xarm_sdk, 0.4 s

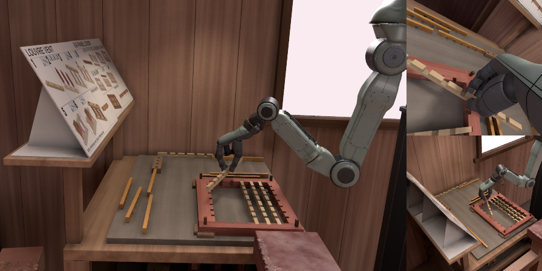R 556 -112 110, 0 0 -100, 88 -48 0, 6, tips 19 43 149, 31 68 151, 8 69 150, -13 51 68. Base. Camera 764 1267 592, -8 -96 -26, -100 7 5
arm.set_servo_cartesian([556.0, -111.8, 109.8, 179.9, 0.0, 61.4])
arm.set_gripper_position(48)
arm.move_thumb(19.4, 43.0, 148.8)
arm.move_index(30.8, 68.1, 150.5)
arm.move_middle(7.8, 68.9, 149.6)
arm.move_ring(-13.4, 50.8, 68.1)
base.move(0.0, 0.0, 0.0)

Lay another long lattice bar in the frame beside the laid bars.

arm.set_servo_cartesian([546.2, -34.1, 107.5, 180.1, -0.1, 78.4])
arm.set_gripper_position(0)
arm.move_thumb(20.7, 54.0, 145.8)
arm.move_index(29.6, 61.7, 148.5)
arm.move_middle(7.5, 64.1, 147.6)
arm.move_ring(-13.4, 50.9, 68.0)
base.move(0.1, 0.0, 0.0)
